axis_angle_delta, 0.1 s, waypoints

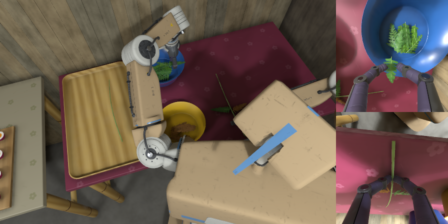R 339 8 17, 35 23 -91, -54 84 0, 0, tips 0 -8 146, 0 9 146. L 523 344 123, 10 1 -100, 87 49 9, 18, tips 0 18 145, 0 -17 146. Base. Camera -167 151 949, 46 16 -88, 23 -97 -6

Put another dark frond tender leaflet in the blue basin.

right position: 0.0 0.0 0.0; gripper: 0.0; thumb: 0.0 0.7 -0.3; index: 0.0 -1.1 -0.5
left position: 0.6 2.7 -0.6; rotation: 0.62 -0.61 -0.50 1.3; gripper: 0.3; thumb: 0.0 -0.6 -0.1; index: 0.0 1.0 -0.3
base: 0.0 0.0 0.0
